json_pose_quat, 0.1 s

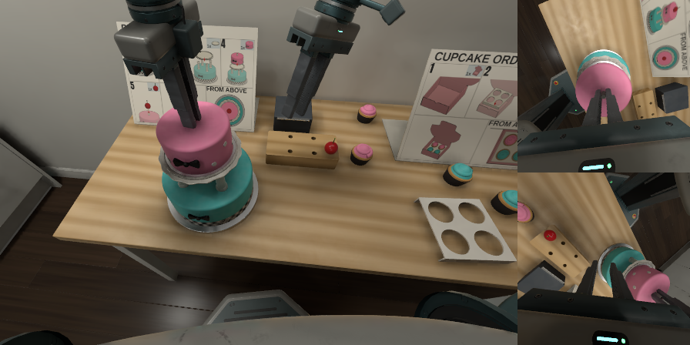R 499 -113 240, -19 28 -94, -53 78 34, 30. L 465 91 263, 0 0 -100, 94 -35 0, 11. Camera 128 -6 541, 58 -5 -81, -8 -100 0
{"right": {"position": [0.499, -0.113, 0.240], "rotation": [0.051, 0.289, -0.942, -0.163], "gripper": 0.030}, "left": {"position": [0.465, 0.091, 0.263], "rotation": [0.002, 0.821, 0.571, 0.001], "gripper": 0.011}}

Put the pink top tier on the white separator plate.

{"right": {"rotation": [0.052, 0.289, -0.942, -0.162], "gripper": 0.056}, "left": {"position": [0.464, 0.091, 0.262], "rotation": [0.002, 0.818, 0.575, 0.001], "gripper": 0.034}}
